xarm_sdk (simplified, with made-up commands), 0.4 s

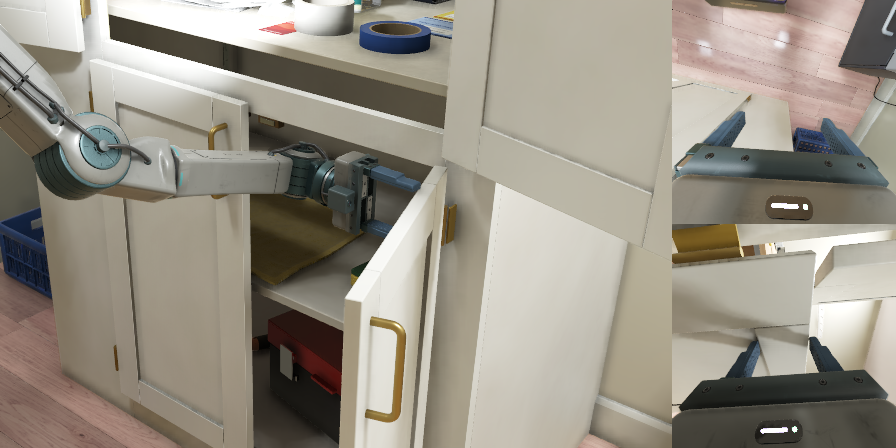R 495 -798 874, -18 -98 -1, 0 -1 100, 72. L 599 240 737, 0 0 -100, 0 100 0, 110. Camera -563 -1242 1406, 79 42 -44, 48 -88 3
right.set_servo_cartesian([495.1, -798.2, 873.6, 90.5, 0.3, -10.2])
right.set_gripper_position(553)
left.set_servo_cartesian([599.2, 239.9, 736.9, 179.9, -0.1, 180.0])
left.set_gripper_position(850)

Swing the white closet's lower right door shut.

right.set_servo_cartesian([497.2, -793.2, 874.3, 89.9, 0.3, -11.7])
right.set_gripper_position(646)
left.set_servo_cartesian([599.0, 239.9, 737.0, 179.9, -0.1, 180.0])
